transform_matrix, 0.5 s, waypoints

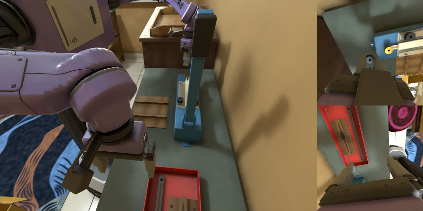R 481 -327 196, 0 0 -100, -96 -29 0, 94. L 441 283 130, 0 0 -100, -10 -100 0, 24. Base. Camera 624 -451 524, -32 67 -67, 91 40 -4
right matrix: 0.290 -0.957 -0.001 0.481 -0.957 -0.290 -0.001 -0.327 0.001 0.002 -1.000 0.196; gripper: 0.094
left matrix: 0.995 -0.099 0.002 0.441 -0.099 -0.995 0.001 0.283 0.002 -0.002 -1.000 0.130; gripper: 0.024
base: 0.000 0.000 0.000

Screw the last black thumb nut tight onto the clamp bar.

right matrix: 0.280 -0.960 0.002 0.482 -0.960 -0.280 -0.003 -0.328 0.003 -0.001 -1.000 0.196
left matrix: 0.527 0.850 0.000 0.447 0.850 -0.527 0.001 0.187 0.001 -0.001 -1.000 0.133; gripper: 0.019
